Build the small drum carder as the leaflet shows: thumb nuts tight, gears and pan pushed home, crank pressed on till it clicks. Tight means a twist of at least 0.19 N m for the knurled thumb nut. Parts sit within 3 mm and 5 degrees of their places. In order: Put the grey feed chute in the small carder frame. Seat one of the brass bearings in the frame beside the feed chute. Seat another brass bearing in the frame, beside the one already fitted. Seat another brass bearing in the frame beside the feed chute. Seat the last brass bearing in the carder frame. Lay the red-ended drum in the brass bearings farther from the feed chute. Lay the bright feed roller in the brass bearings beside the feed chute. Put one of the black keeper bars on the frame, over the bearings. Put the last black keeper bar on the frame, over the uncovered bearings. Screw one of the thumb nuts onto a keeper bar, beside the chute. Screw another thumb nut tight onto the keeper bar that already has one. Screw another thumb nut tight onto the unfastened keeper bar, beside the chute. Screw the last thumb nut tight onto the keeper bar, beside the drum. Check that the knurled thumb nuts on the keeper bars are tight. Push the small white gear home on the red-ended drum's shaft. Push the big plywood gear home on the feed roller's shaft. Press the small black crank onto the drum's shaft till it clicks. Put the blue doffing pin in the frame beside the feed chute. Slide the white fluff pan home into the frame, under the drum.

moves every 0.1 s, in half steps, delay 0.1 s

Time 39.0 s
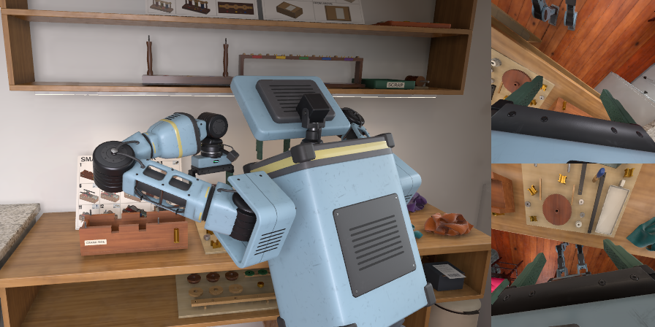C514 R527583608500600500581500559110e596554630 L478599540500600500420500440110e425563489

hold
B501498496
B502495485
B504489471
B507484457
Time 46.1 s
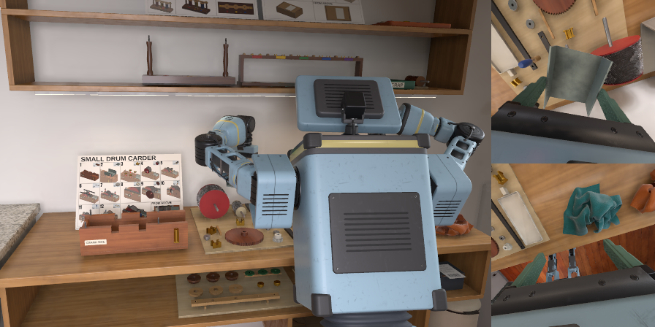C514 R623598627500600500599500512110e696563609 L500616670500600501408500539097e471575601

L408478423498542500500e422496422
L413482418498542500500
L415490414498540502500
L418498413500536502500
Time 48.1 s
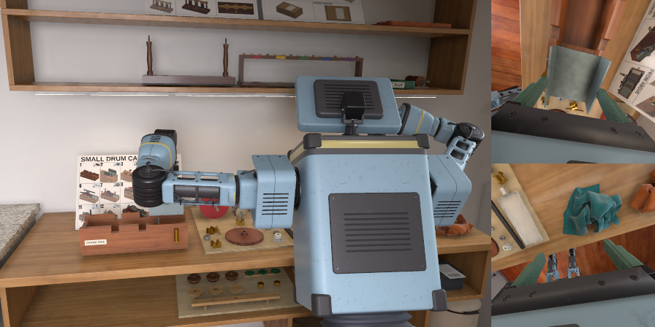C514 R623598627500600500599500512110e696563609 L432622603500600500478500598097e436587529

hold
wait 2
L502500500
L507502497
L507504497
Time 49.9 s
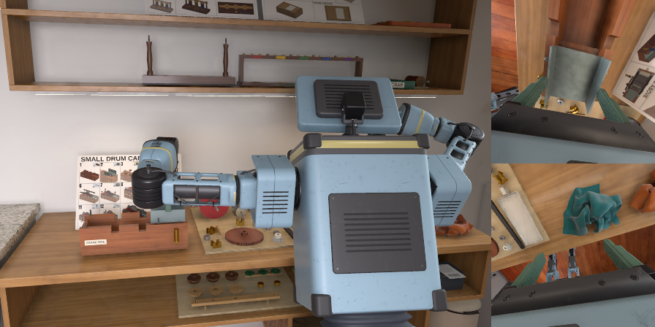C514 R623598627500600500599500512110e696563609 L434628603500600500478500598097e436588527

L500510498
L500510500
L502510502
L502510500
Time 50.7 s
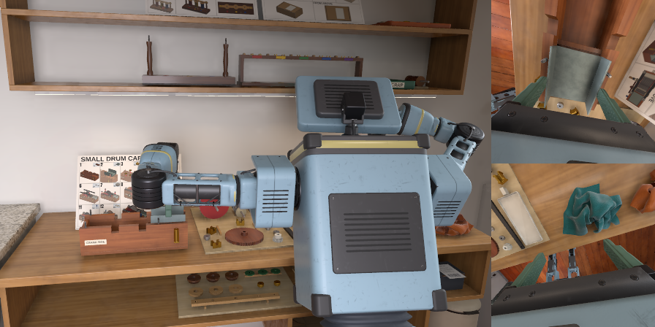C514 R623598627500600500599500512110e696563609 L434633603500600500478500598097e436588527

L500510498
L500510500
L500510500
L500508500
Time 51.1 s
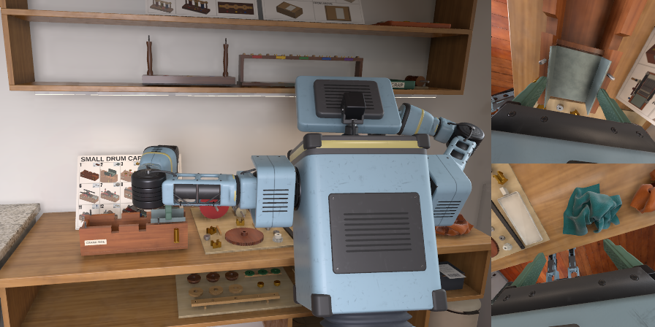C514 R623598627500600500599500512110e696563609 L434636602500600500478500598097e436588526

L500508500
L500510500
L500510500
L500500500
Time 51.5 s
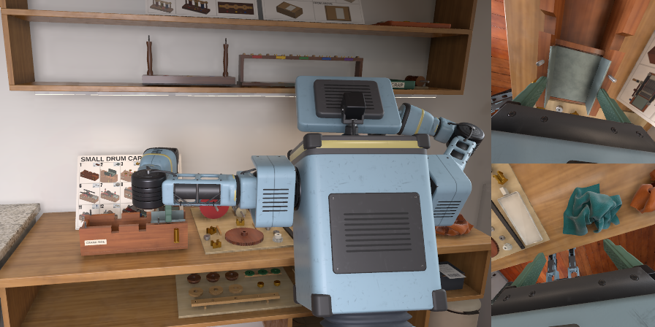C514 R623598627500600500599500512110e696563609 L434637603500600500478500598097e436588526

hold
hold
hold
hold
hold
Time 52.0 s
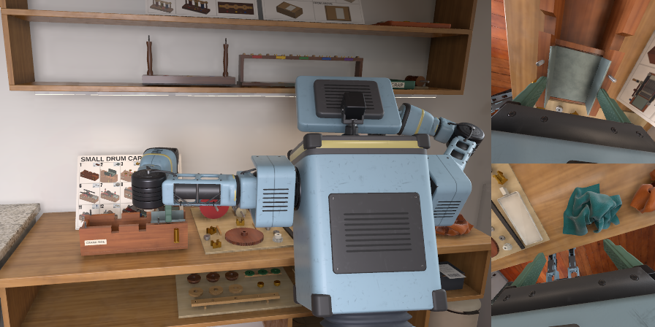C514 R623598627500600500599500512110e696563609 L434637603500600500478500598097e436588526

L500500500500500500514
L500500498500500500511
hold
hold
hold
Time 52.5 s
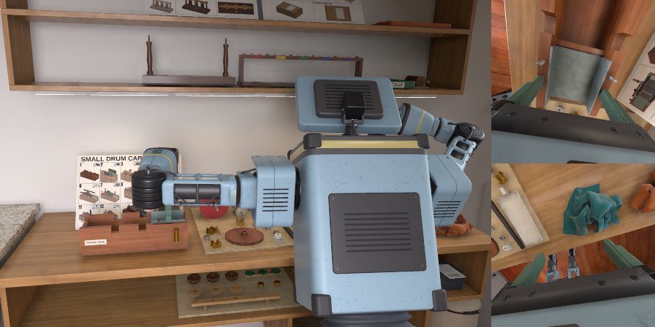C514 R623598627500600500599500512110e696563609 L434637602500600500478499598108e436588526

hold
L504476503
L511454506500504500500
L541448521500506500500
L572456539498506500500
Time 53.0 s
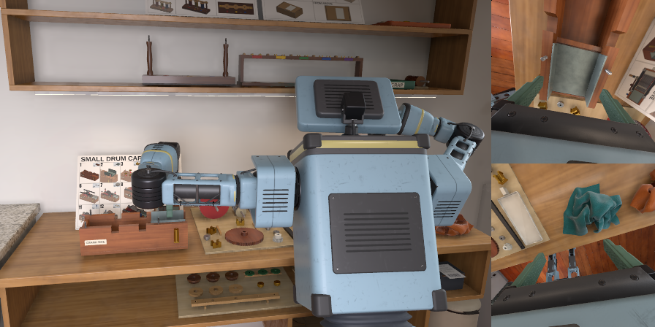C514 R623598627500600500599500512110e696563609 L436631603500600501480499598108e436588527

L595478551498506500500
L606500557500506500460
L607516561500504498460
L603524562500502498460e512496585
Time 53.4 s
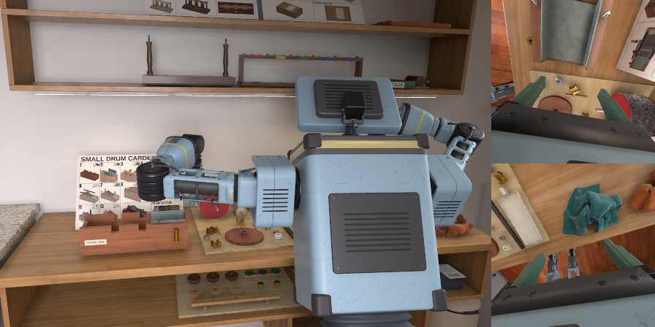C514 R623598627500600500599500512110e696563609 L457627615499600500484500599093e436587540

L601532564500502500460
L598536568500502500465
L594546569
L590550568500502498500
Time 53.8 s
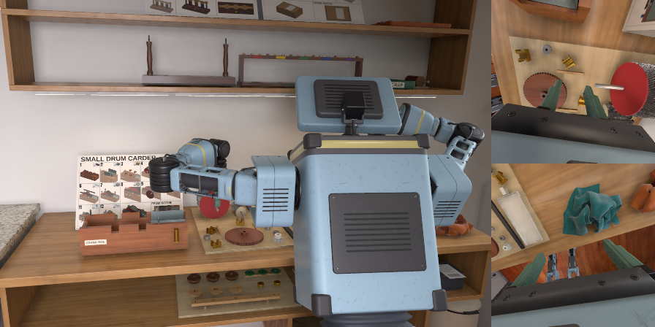C514 R623598627500600500599500512110e696563609 L479635630500600499485500599036e440587561

L582556563e542514584
L569558557502502500500
L548554539502502500500
L526544523
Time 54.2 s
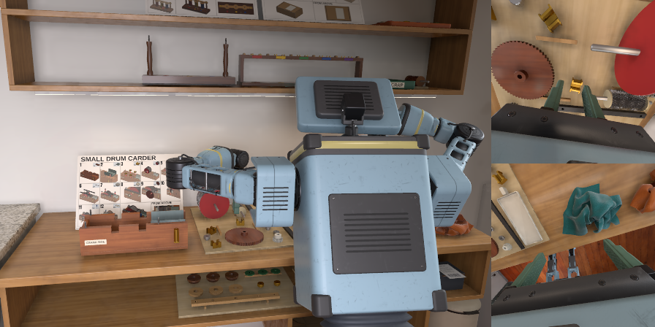C514 R623598627500600500599500512110e696563609 L495647643500600499487501599036e450591580

L508528510
L502512502
hold
L500500500
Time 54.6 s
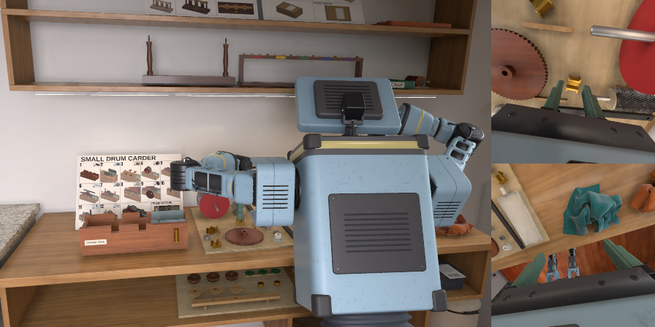C514 R623598627500600500599500512110e696563609 L498652645500600500487500599036e452594584

hold
hold
L500514500
L500528502
L500534502
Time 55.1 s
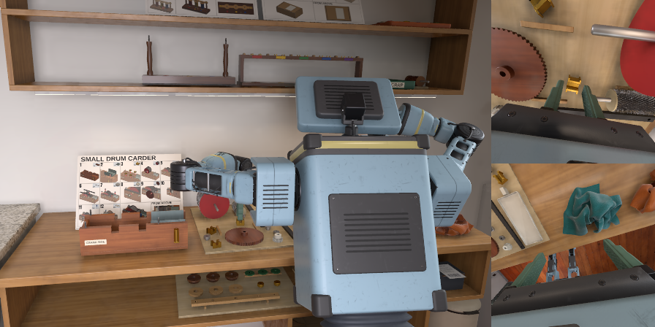C514 R623598627500600500599500512110e696563609 L498654645500600500487500599036e452595584

L500528500
L500518500
hold
hold
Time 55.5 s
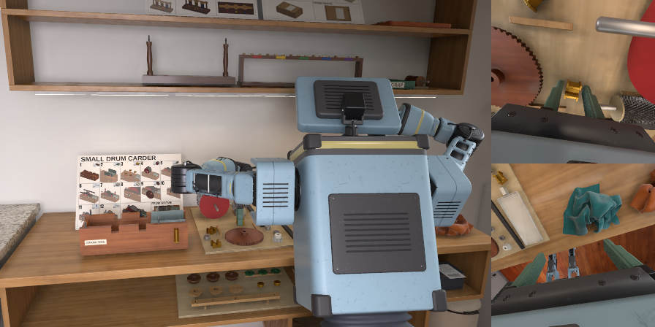C514 R623598627500600500599500512110e696563609 L498659645500600500487500599036e453597584

L500500500500500500464
hold
hold
hold
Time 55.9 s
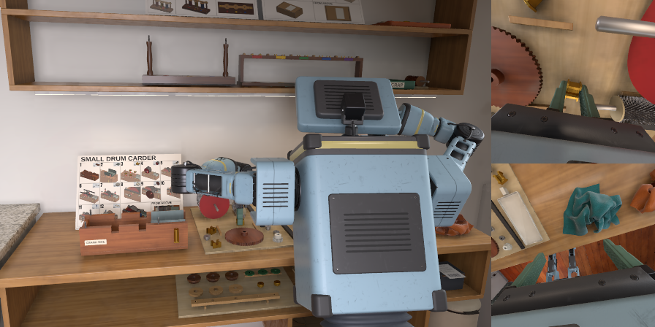C514 R623598627500600500599500512110e696563609 L498659645500600500487500599025e453597584

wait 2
L498476498
L494450497
L475428490500498500500
L451418479500496500500e472462461
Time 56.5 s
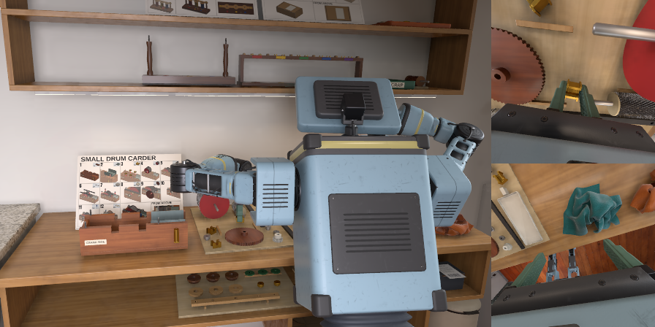C514 R623598627500600500599500512110e696563609 L497654645500600500487500599025e452595583

L427422467500496500500e465464445
L409434460500496500500e460474428
L402448455e462484424
L398454456500498500500e468486425
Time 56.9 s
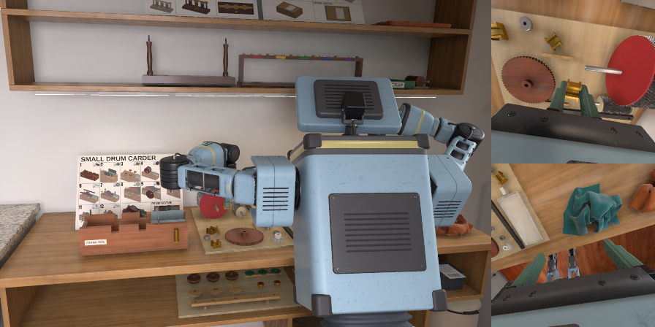C514 R623598627500600500599500512110e696563609 L482638638500600500484500599025e445589571

L394462457e474492428
L393464459e479494433
L391470459e484494440
L387474460498498502500
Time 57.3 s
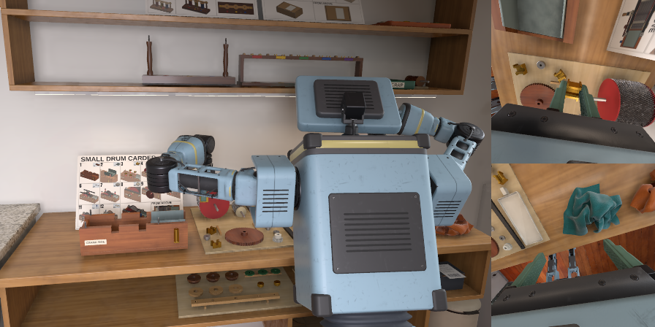C514 R623598627500600500599500512110e696563609 L460629629501600501483499599025e439586555

L389476462
L387484462500498502500
L384494464
L386504464500496500500
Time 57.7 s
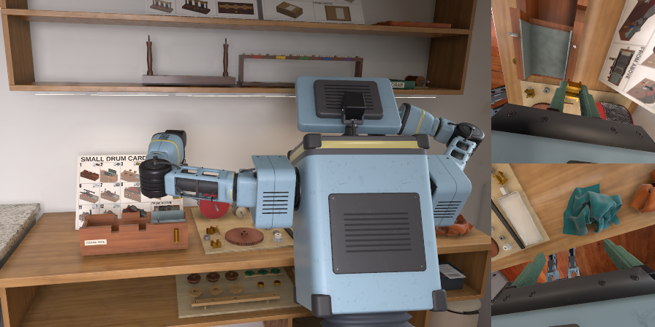C514 R623598627500600500599500512110e696563609 L435624620501600500482500598025e437586545

L398520470
L411532474500496502500
L438538483500496502500
L467538492502496502500
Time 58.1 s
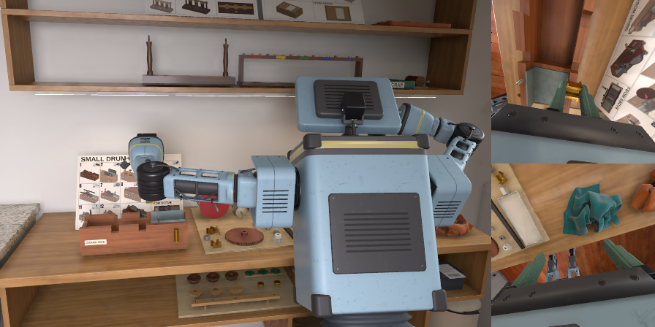C514 R623598627500600500599500512110e696563609 L413628613501600500480500598025e436587541

L488526498
L498512500
L500506500
L500504500
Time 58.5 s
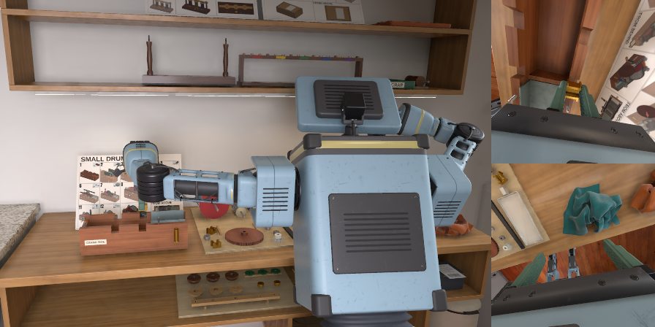C514 R623598627500600500599500512110e696563609 L408634611500600501478499598025e436588541

hold
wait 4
L502502502
L502506502
L500510502
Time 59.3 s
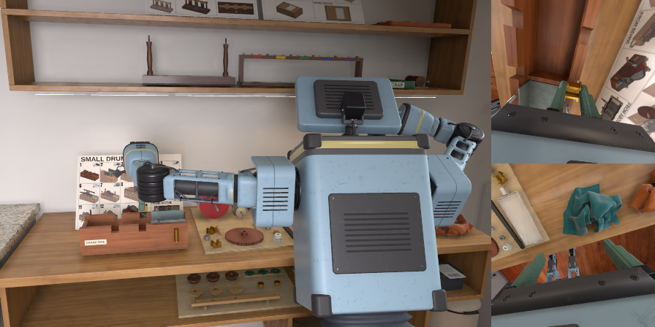C514 R623598627500600500599500512110e696563609 L408634612500600501478499598025e436588541

L500510502
L500510500500500498500
L500510500
L500510500
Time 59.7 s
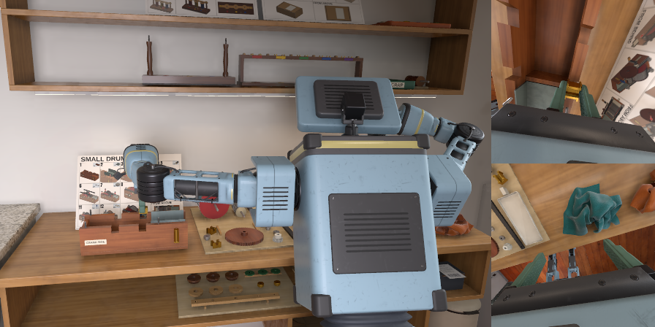C514 R623598627500600500599500512110e696563609 L408637612501600501478500598025e436589541

L502510500
L500508500
L500508500
L500510500
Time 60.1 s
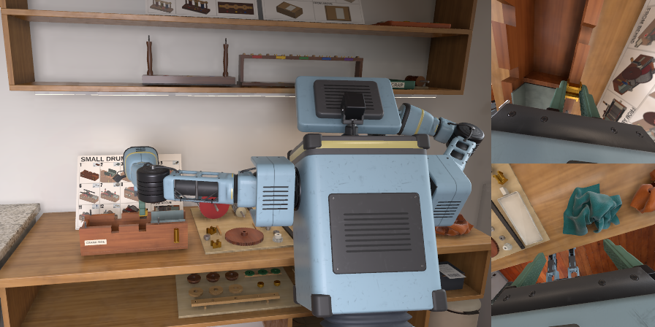C514 R623598627500600500599500512110e696563609 L408639612501600501478500598025e436589541

L500510500
L500510500
L500510500
L500510500
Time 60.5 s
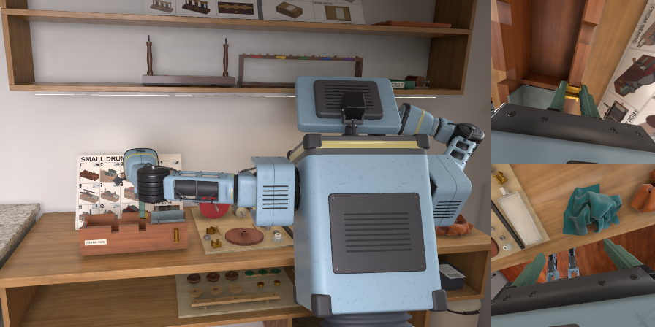C514 R623598627500600500599500512110e696563609 L408641612501600501478500598025e436589541

L502510498
L500512498
L500500500
hold
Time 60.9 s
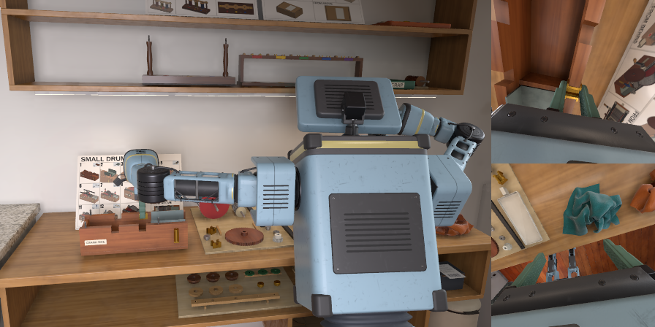C514 R623598627500600500599500512110e696563609 L408642612501600501478499598025e436590541

hold
hold
hold
hold
L500500500500500500515
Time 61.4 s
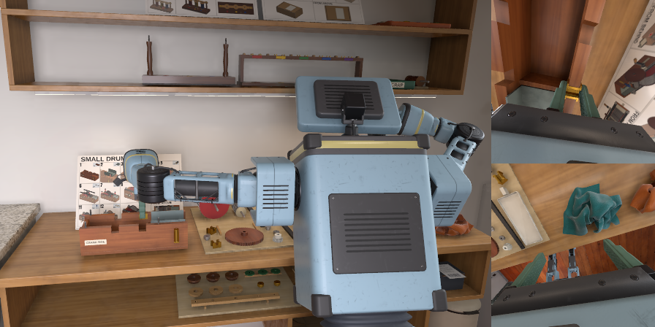C514 R623598627500600500599500512110e696563609 L408642612501600501478500598025e436590541

L502500498500500500511
hold
L500500500
hold
hold
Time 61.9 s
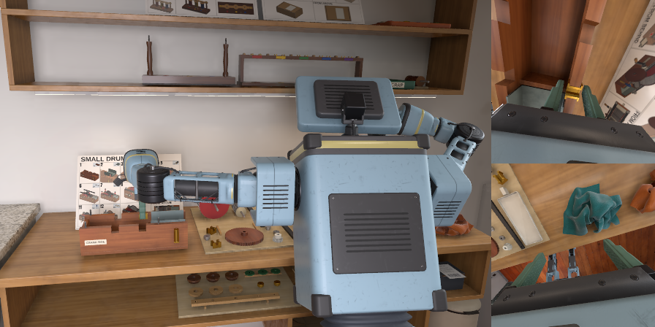C514 R623598627500600500599500512110e696563609 L408642612501600501478500598036e436590541

L500496500
L500476500
L506452503500498500500
L529442511500494500500
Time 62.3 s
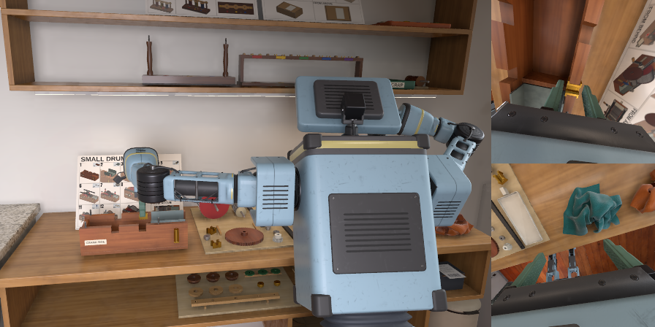C514 R623598627500600500599500512110e696563609 L408638612501600501478499597036e436589541

L555442522500490500500
L582448532498490500500
L600454542498492500500
L611464548500492500500
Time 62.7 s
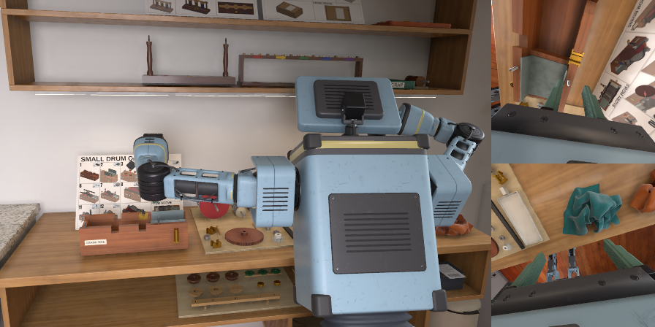C514 R623598627500600500599500512110e696563609 L422626617501600500471500596036e436588543

L613474548500494500500
L615482548500496500500e511490555
L615488548500496500500e514488557
L615490548500496498500e519492566
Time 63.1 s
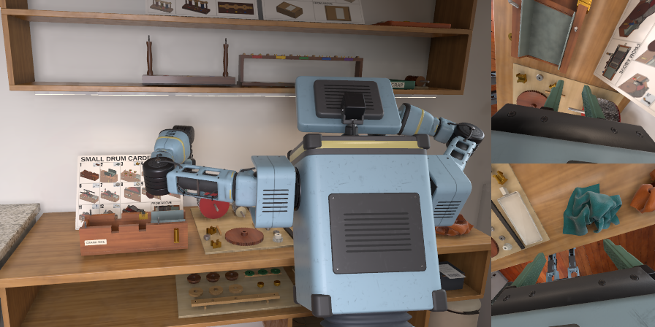C514 R623598627500600500599500512110e696563609 L447621628500600500467500594036e438587553

L617496551500496498500e524494571
L617498551
L615498550500498500500
L615506550498496500500
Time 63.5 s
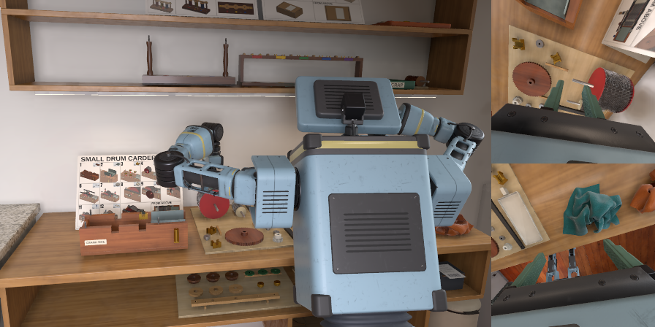C514 R623598627500600500599500512110e696563609 L473620639500600500465500594036e443585568

L615508550500496498500
L615510550e556494577
L613510550500498500500
L615512548500498500500
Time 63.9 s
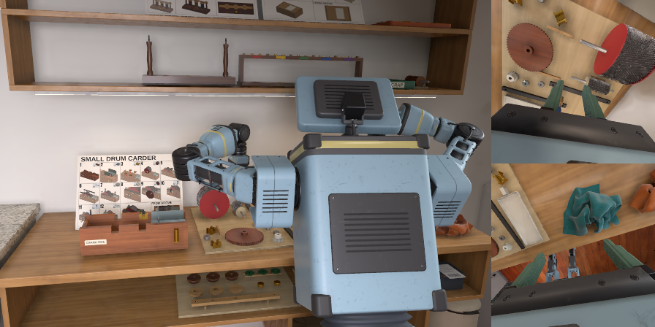C514 R623598627500600500599500512110e696563609 L498621650500600500463500593036e455585586

L615520548500498500500
L613522550502496498500e584502567
L611526550502496498500e587502560
L610532547502496500500e590508552
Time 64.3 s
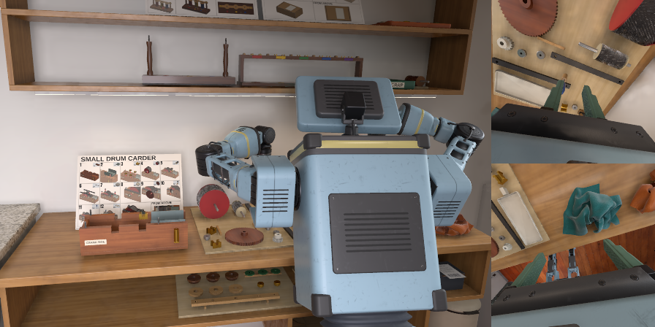C514 R623598627500600500599500512110e696563609 L523625662500600499460501592036e472585603

L610540545502496500500e599514550
L606548545502496500500e602518542
L600560544500494500500e604524532
L587570537500492500500
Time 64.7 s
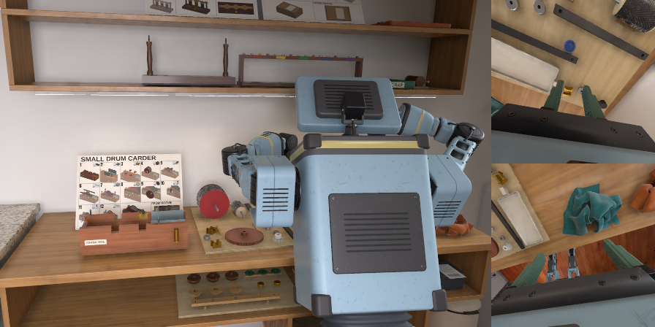C514 R623598627500600500599500512110e696563609 L547635672500600499457500590036e494587613

L572574531502494500500
L547564520502496498500
L526550513502496498500
L509530506
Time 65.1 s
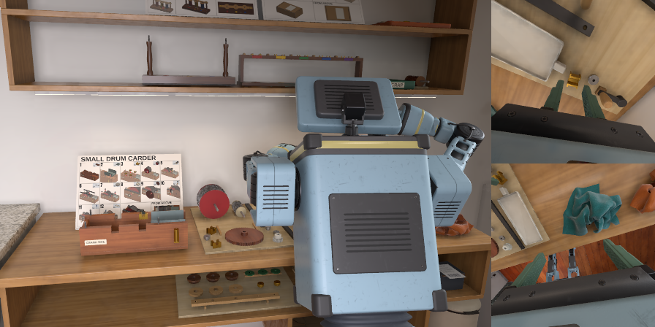C514 R623598627500600500599500512110e696563609 L561649677500600499453501588036e513595617

L502512502
hold
L500502500
hold
hold
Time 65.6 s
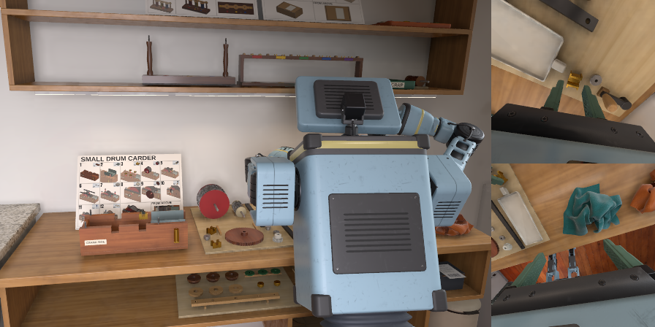C514 R623598627500600500599500512110e696563609 L562652678500600500453500588036e515597617

hold
L498510500500508502500
L498522500500514502500
L500532500500510500500
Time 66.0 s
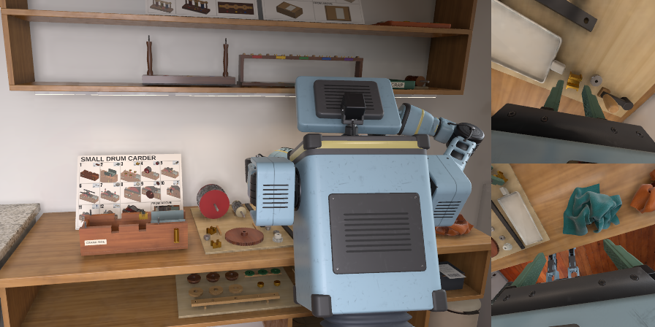C514 R623598627500600500599500512110e696563609 L561654678499600500456500590036e515597617

L500532502
L500520502
L500508500
hold
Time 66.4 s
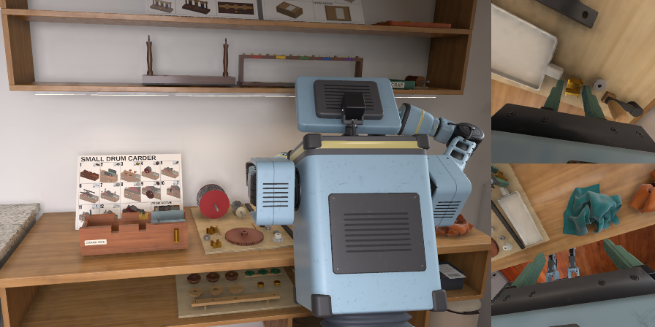C514 R623598627500600500599500512110e696563609 L561659678500600500459500591036e516600617

hold
L498500500500500500464
hold
L500500500
hold
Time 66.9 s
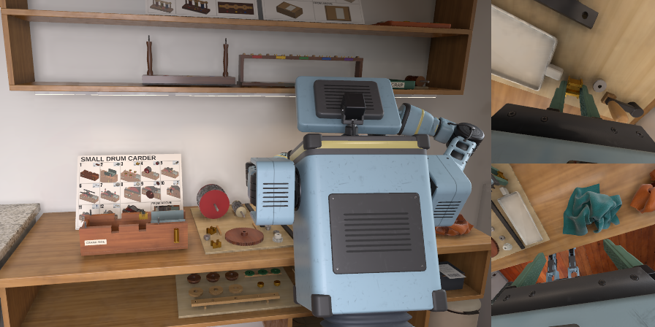C514 R623598627500600500599500512110e696563609 L561659678500600500459500591025e516600617

hold
hold
L498476500
L492452499500502500500
L468432497500504500500e462460499
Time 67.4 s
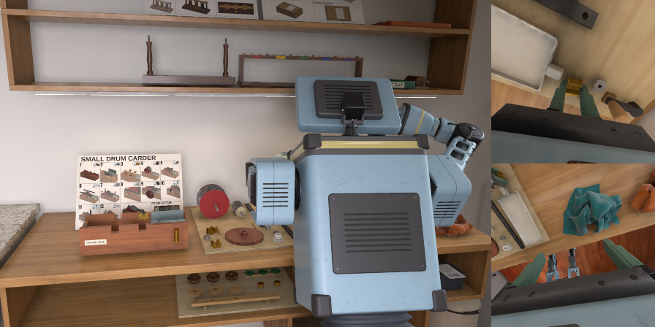C514 R623598627500600500599500512110e696563609 L561658678500600500459500591025e515600617

L443428492500504500500e438458495
L417430490500504500500e419464488
L401442485498506500500e410472480
L394448482
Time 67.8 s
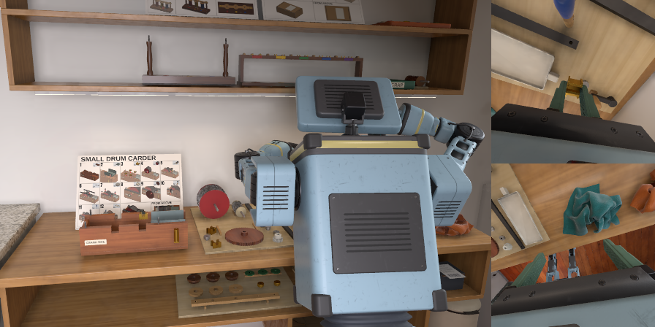C514 R623598627500600500599500512110e696563609 L550643676500600501462499592025e503592616

L392454477500504500500
L389460473500504500500
L387466470498504500500
L390470467498504500500e419484451
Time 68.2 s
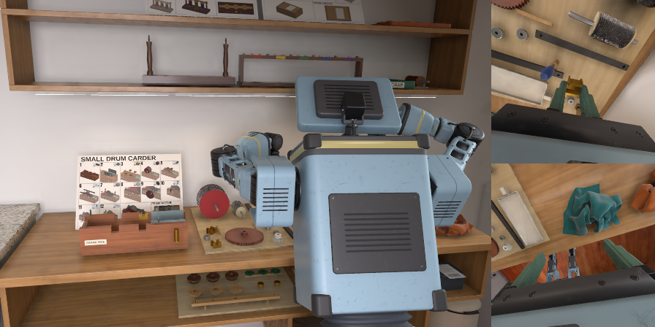C514 R623598627500600500599500512110e696563609 L526632671500600501465499594025e482588609

L391472463500504500500e420484446
L390476457500504500500e423490440
L390478453
L391482451498502500500
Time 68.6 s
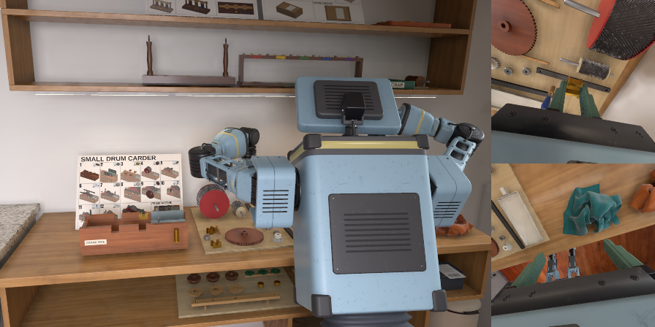C514 R623598627500600500599500512110e696563609 L502627663500600501468499595025e464585597

L391486449500504502500
L393490447500504502500
L396490445e450496424
L394492445498502500500e458494428
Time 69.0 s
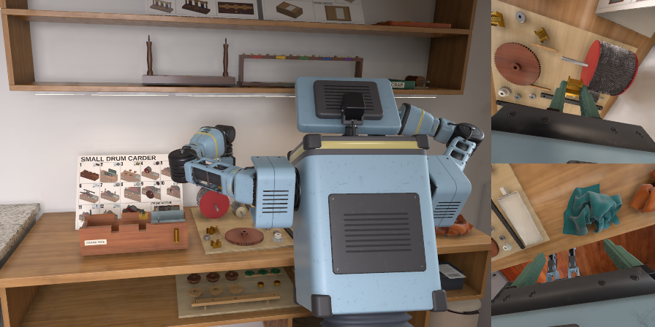C514 R623598627500600500599500512110e696563609 L478623651500600501470499595025e451586581

L392494445
L394496445500502500500
L392496443500504500500
L394496445
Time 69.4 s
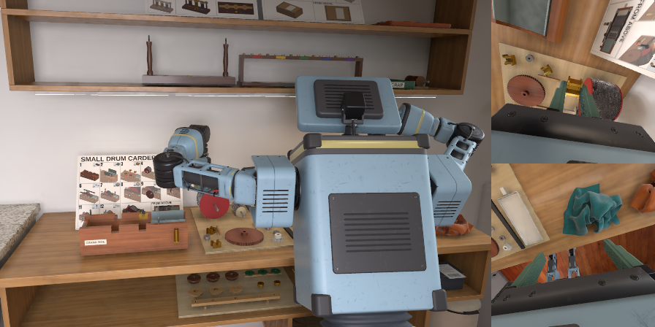C514 R623598627500600500599500512110e696563609 L457622641501600500471500596025e442586565

L394500445500502502500
L393500447500502502500
L391500449500502500500
L391504449500502500500
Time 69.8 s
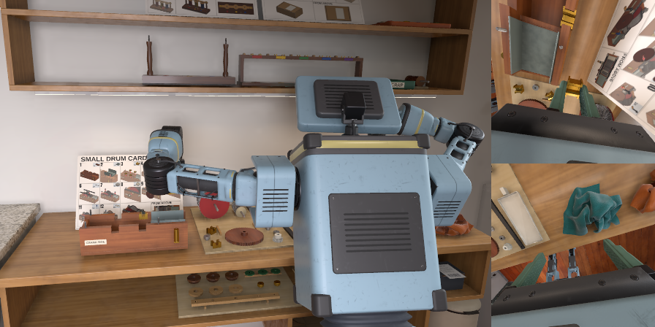C514 R623598627500600500599500512110e696563609 L434622628500600501474499596025e438586553

L389506448500502502500
L391510451500502502500
L392516453500502502500
L404526459500504502500e500496502
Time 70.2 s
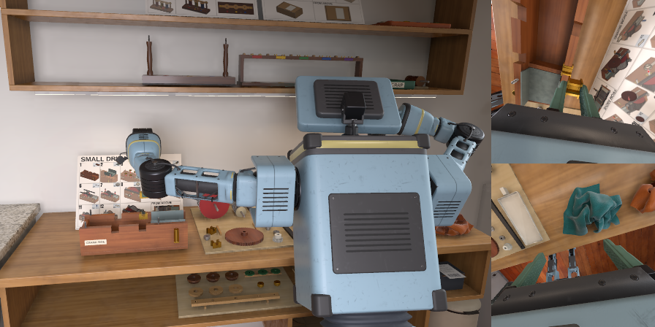C514 R623598627500600500599500512110e696563609 L410623617501600501475499597025e437587547

L417534465
L445536478500502502500
L471536489
L489524496
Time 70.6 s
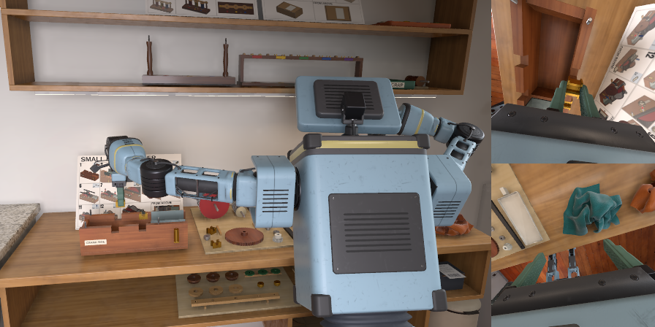C514 R623598627500600500599500512110e696563609 L390629608501600501477499597025e437587549

L498512500
hold
L500502500
L500502500
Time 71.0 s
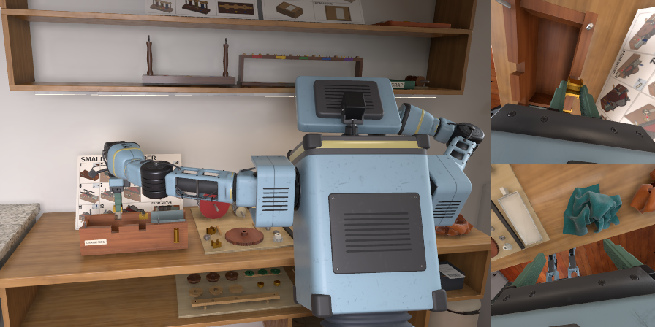C514 R623598627500600500599500512110e696563609 L388634607500600501478499597025e437588549

hold
hold
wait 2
L500502500
L500506502500502498500
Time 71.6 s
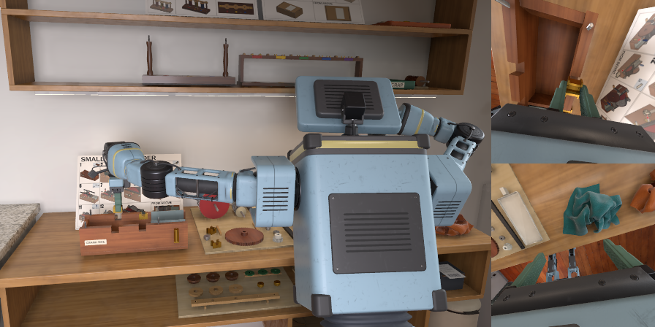C514 R623598627500600500599500512110e696563609 L388634607500600501478499597025e437588549

L500510502
L500510502
L500510502
L500510500
